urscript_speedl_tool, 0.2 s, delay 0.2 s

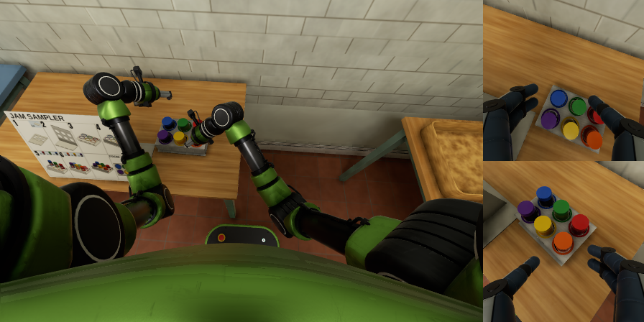R -167 664 406, -34 84 42, 74 -4 67, 72, tips 0 -45 146, 12 44 147, -12 44 147. L -326 592 523, -11 84 53, 98 0 21, 75, tips 0 47 146, 12 -46 146, -12 -46 146. Base. Camera 821, 0 91 41, 100 0 0

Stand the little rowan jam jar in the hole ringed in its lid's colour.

speedl(in_tool([-0.002, 0.002, -0.007, 0.00, 0.00, 0.00]), a=5) # right
rq_move(102) # right
set_thumb([0.000, 0.000, 0.000]) # right
set_index([0.000, 0.000, 0.000]) # right
set_middle([0.000, 0.000, 0.000]) # right
speedl(in_tool([0.002, 0.001, -0.004, 0.00, 0.00, 0.00]), a=5) # left
rq_move(101) # left
set_thumb([0.000, 0.000, 0.000]) # left
set_index([0.000, 0.000, 0.000]) # left
set_middle([0.000, 0.000, 0.000]) # left
set_base([0.000, 0.000, 0.00])
